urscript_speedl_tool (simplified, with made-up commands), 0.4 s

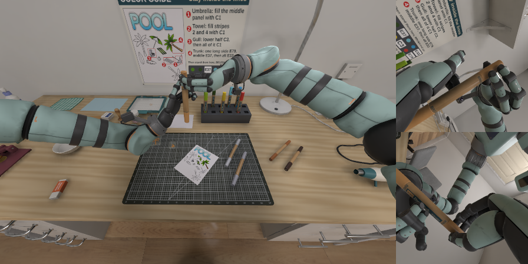R -30 128 318, -96 3 28, -28 -2 -96, 7, tips 13 30 104, 20 49 105, 5 50 104. L -10 181 313, 87 -44 -23, -20 10 -97, 0, tips 54 -80 67, 19 -57 82, 4 -59 87. Base. Head 0 23. Camera 429, 0 69 72, 100 0 0

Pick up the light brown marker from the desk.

right: speedl(in_tool([0.000, 0.000, 0.000, 0.00, 0.00, 0.00]), a=5)
right: rq_move(255)
right: set_thumb([0.000, 0.000, 0.000])
right: set_index([-0.001, -0.003, -0.002])
right: set_middle([0.000, 0.000, 0.000])
left: speedl(in_tool([-0.014, 0.029, 0.038, 0.00, 0.00, 0.00]), a=5)
left: rq_move(255)
left: set_thumb([0.000, 0.000, 0.000])
left: set_index([0.000, 0.000, 0.000])
left: set_middle([0.000, 0.000, 0.000])
set_base([0.000, 0.000, 0.000])
set_head([0.00, 0.00])
